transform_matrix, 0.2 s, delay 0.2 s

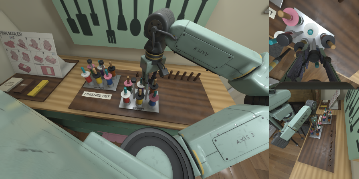R 526 102 180, 0 0 -100, 77 -64 0, 26. Base. Head 26 52. Camera 223 33 515, 55 27 -79, 44 -90 0
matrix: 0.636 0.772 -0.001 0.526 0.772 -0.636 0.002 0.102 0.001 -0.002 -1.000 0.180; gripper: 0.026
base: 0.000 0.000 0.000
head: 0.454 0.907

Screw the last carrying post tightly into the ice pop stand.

matrix: 1.000 -0.030 0.001 0.528 -0.030 -1.000 -0.005 0.102 0.001 0.005 -1.000 0.180; gripper: 0.000
